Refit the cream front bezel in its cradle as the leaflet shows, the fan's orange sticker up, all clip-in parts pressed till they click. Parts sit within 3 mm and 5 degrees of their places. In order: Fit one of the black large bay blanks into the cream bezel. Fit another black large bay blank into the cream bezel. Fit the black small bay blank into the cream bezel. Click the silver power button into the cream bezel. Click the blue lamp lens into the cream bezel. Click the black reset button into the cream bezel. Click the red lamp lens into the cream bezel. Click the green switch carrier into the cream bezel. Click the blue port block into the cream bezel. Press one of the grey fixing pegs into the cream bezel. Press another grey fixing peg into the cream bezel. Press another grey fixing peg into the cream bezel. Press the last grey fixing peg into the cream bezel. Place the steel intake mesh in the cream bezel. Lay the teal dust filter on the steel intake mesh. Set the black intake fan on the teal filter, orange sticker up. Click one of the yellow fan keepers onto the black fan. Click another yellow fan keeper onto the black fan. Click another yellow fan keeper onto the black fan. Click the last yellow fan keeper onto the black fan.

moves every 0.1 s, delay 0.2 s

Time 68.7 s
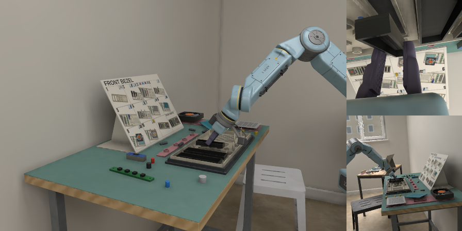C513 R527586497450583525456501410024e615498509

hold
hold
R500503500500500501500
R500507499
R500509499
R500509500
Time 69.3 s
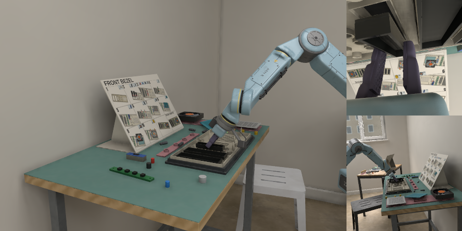C513 R527587497449582525456500410024e615499509

R500510500500501500500
R500513500
hold
hold
R499509501
R499505501
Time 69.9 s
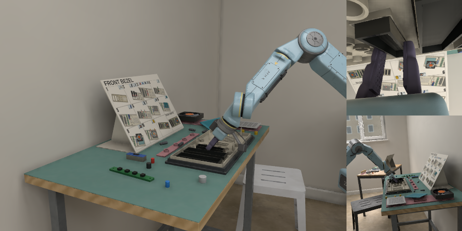C513 R527589496448581526455501410024e614499508

R499499501
R499495500500500500500
hold
hold
hold
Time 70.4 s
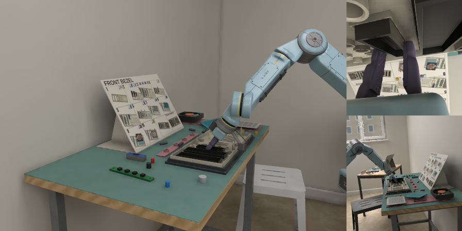C513 R527589496450583526455501411024e614499508

R499499500
R499501500500500501510
R499501500500500501507
hold
hold
R500498500
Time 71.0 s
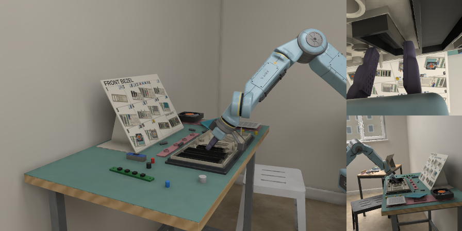C513 R526589497449582526455500411032e614499508

R500489499
R499481495
R496483479500500498500
R492491463499500496500
R490497451498500496500
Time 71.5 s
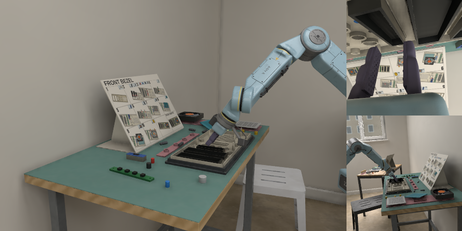C513 R526583495449582526455500411032e615497508

R490500448498500496503e481513477
R489500447498500496500
R489500447498500496500
R489499448498500496500
R489499447498500496500
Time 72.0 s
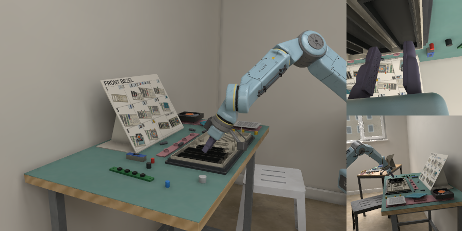C513 R520582465457587522455501411032e605504492

R490498449498500496500
R491498452498500496500
R493504468
R496511484499500499500
R498509494
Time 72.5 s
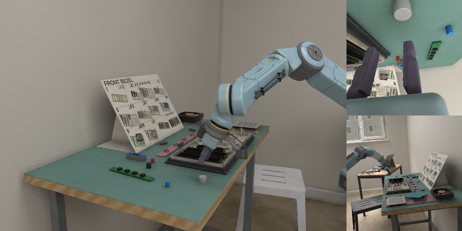C513 R515581441463591520455501411035e598512478

hold
hold
hold
R501507501
R502514501
R501516501
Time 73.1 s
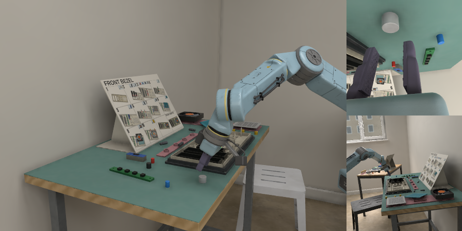C513 R514584438463591519455501411035e596515475

R500512501500500500492
R501509501
R501507501
R501504501
hold
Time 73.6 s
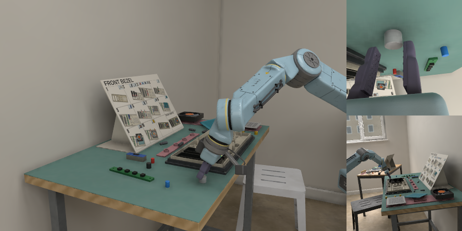C513 R515591439463591519455501411028e595517475

hold
R500500500500500500473
hold
hold
hold
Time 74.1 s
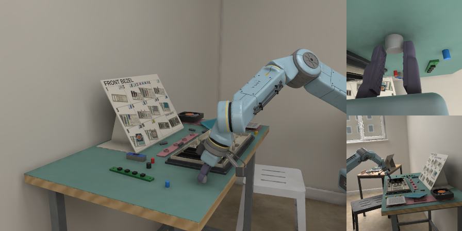C513 R515592439463591519455501411021e594517475

R500498500
R500490500
R500480502
R501477515
R503480530
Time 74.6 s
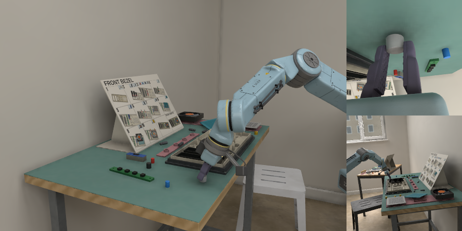C513 R515590439463591519455501411020e595517476

R505485543
R506490548
R505493552
R505493553
R506494553
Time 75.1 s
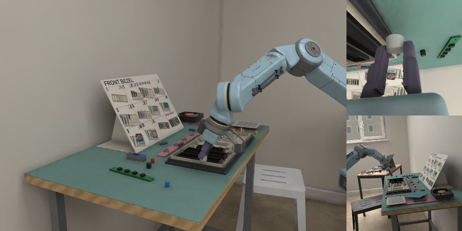C513 R517580459463591519455501411020e602507492

R506496553
R506498553
R505499552
R506499553
R506501553
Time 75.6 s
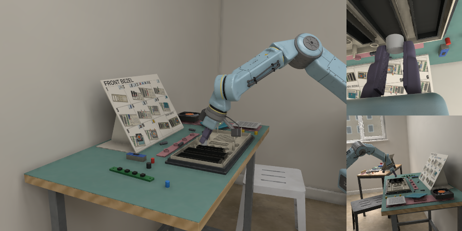C513 R521578488463591519455501411020e611503509

R505506546
R504512537
R502517520
R501519506
R500512501
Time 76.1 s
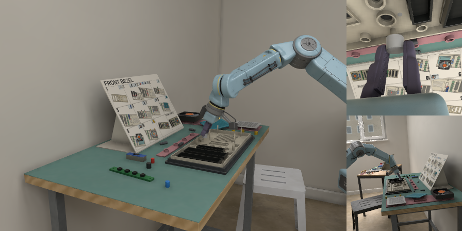C513 R523581511464591519455501411020e615505521

hold
R500500500
hold
R500501500
R499504500
R499508500
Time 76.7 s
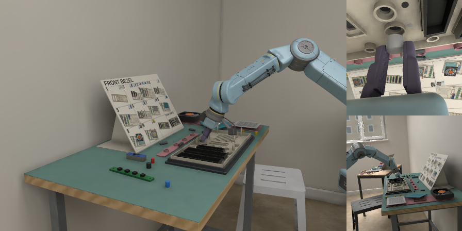C513 R524586513464591519455501411020e614507522

R499510500
R499509499
R499507500
hold
hold
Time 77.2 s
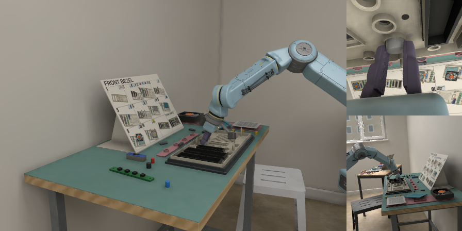C513 R523589513464591519455501411020e613508522

R500501500
R500500500500499499510
R500500500500499499507
R499500500500500500500
hold
R500498500
R500490499
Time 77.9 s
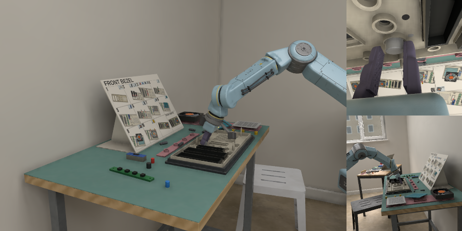C513 R523589513464591519456501410027e613509522

R499481496
R494481484501499501500
R488487471501497502500
R484495460501495502500
R482500455501495502500
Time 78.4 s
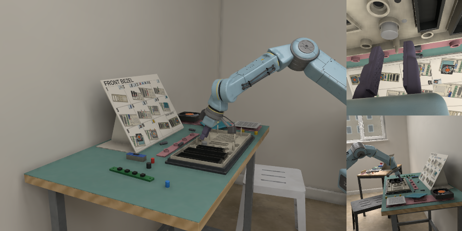C513 R522583510463591520456502410027e613506520

R482502452501495503500
R481501452501495503500
R481500453501495503500
R482500453501495503497
R482499453501495503497
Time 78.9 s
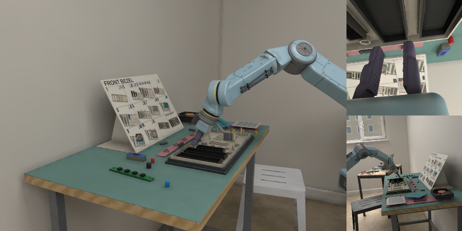C513 R512582485457589518464501407027e604509506

R482499452501495503500
R481500453501495503500
R481499453500495503500
R482499452500495503500
R482498452500495504500
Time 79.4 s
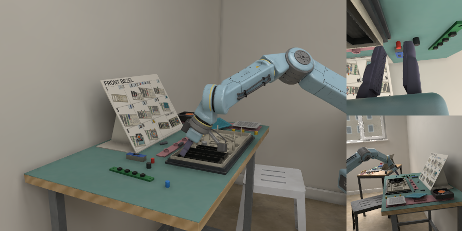C513 R502582459451586515474502404024e595517490

R482498454501495504500
R484499459501496503500
R489505472500497502500
R494511486
R498509497
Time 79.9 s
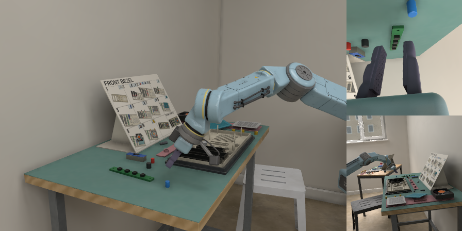C513 R492581434446583511482502402024e589529470

hold
hold
hold
R499507501
R498514501
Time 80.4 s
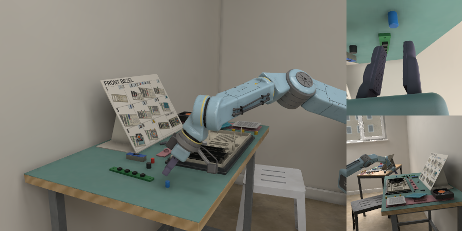C513 R490584431445583510484501401024e588532467

R498516501
R499512501500500500493
R500509502
R500508502
hold
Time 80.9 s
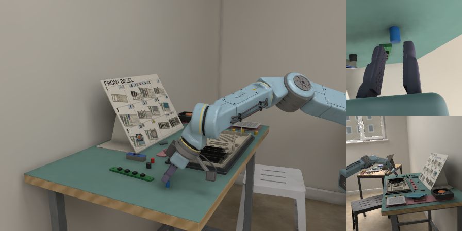C513 R490591431445583510484501401018e587535468

hold
R500500500500500500483
hold
hold
hold
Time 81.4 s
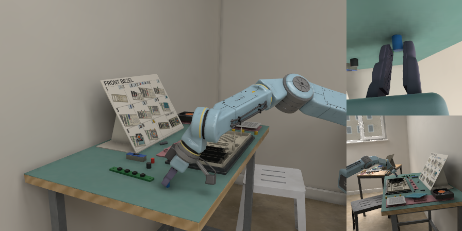C513 R490592432445583510484501401011e587536468

R500498500
R500489500
R502480503500501500500
R511480517500504500500
R519484532500507500500
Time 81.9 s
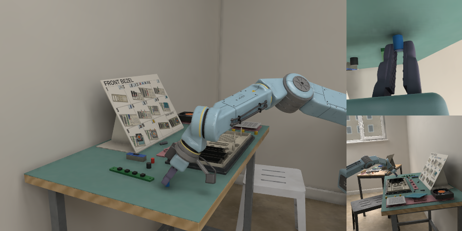C513 R490590432445583510484501401010e587535468

R525488542500508500500
R527493544500509500500
R528495546500510499500
R528494546500510499500
R528495546500510500500
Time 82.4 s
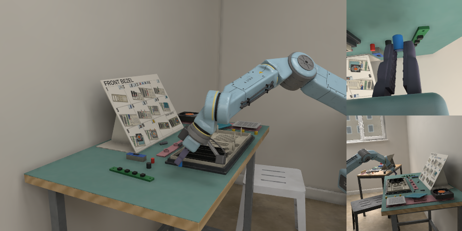C513 R500582448446582517471501404010e594518481

R529495547500510500500e522474525
R529496546500509499500
R529497547500510499500
R528498546500510500500
R528498546501510500500
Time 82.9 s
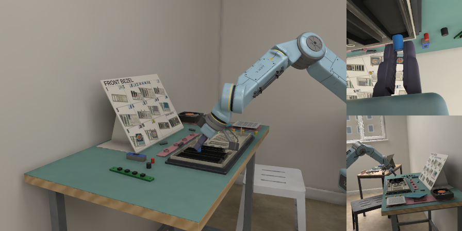C513 R516579473450582526455501411010e606502495

R528498547500510499500
R527499545500510499500
R524504540500508500500
R520510531500506500500
R511516518500504500500
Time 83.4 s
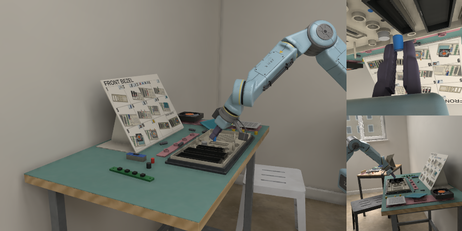C513 R531578499456582535438501421010e619492503

R503518506
R500512499
hold
R500500500
hold
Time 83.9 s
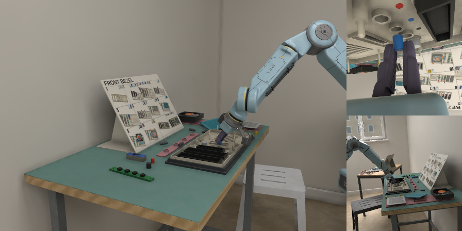C513 R537586507458582538434500425010e620492505

hold
R500503500e498503504
R500507500
R500510501
R500509500
R500507500
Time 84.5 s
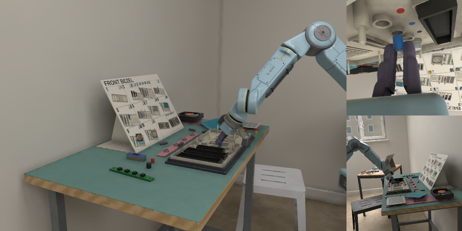C513 R537587507458582538434501425010e619494506

hold
hold
R500499499
R500492499
R500491500
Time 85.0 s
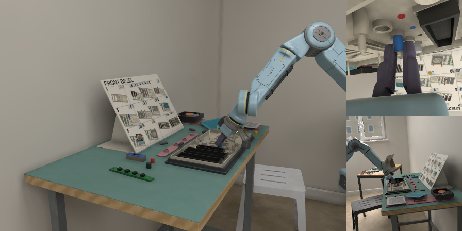C513 R537588507457582538434501425010e618494506

hold
hold
hold
R500504499
R500508499
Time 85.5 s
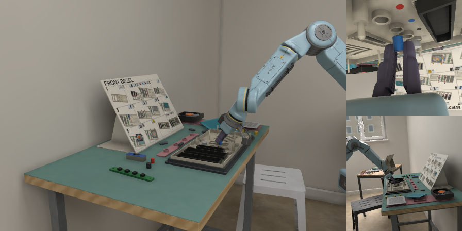C513 R537586507458582538434500425010e620493506

R500510499
R501509500500500501500
R501507500
hold
hold
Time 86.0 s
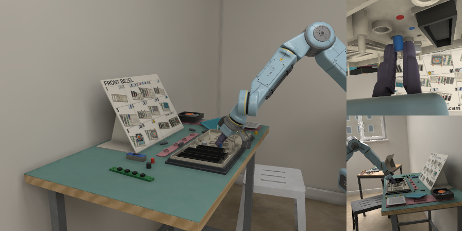C513 R537588507456581538434500425010e618494506

R500500500
R500493500
R500492501
hold
R500499500
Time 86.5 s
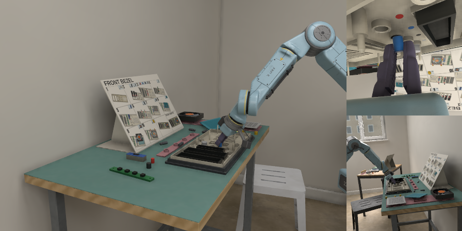C513 R537587507457582538434500425010e619493506

hold
hold
hold
R500504500
R500508500
R500510500
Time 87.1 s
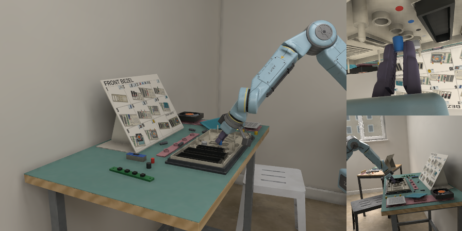C513 R537586507457582538434500425010e620493506

R500509500
R500507500
hold
hold
R500504500
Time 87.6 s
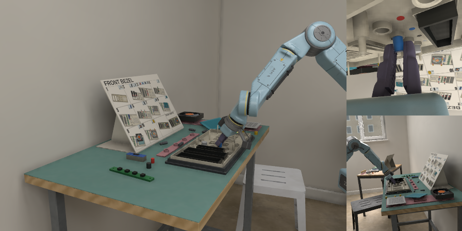C513 R537588507456581538434500425010e618494505

R500501500
hold
R500500500500500500500
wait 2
R500498501501500501500
R500497501502500501500
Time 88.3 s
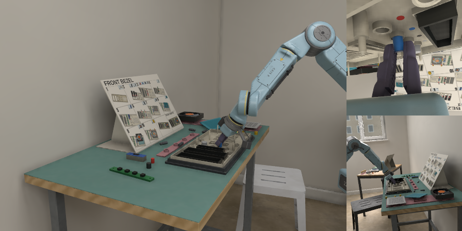C513 R537588507457582538434500425010e619494505

R499499501502500501500
R499503501502500502500
R499506501
R500507500
R500506500
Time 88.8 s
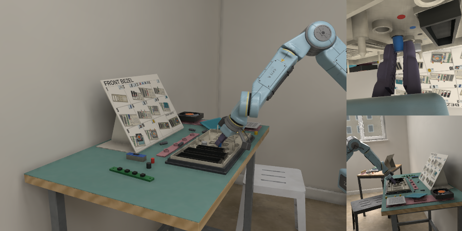C513 R537588508455579541434501425010e618493504

hold
R500502500
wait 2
R500501500
R500500500499500499510
R500500500499500499507
R500500500500500500500
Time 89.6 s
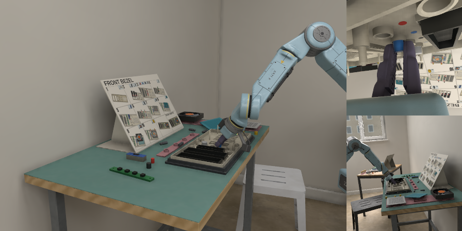C513 R537589508455579541434501425010e618494504

hold
hold
hold
R500498500
R500490499
